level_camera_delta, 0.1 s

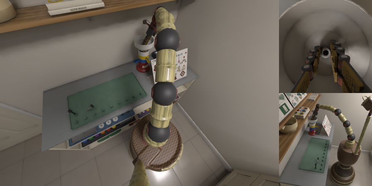R 45 518 874, -37 91 17, 43 1 90, 21. Base. Camera 817, 0 85 53, 100 0 0

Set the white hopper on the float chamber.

R500504500500500500479
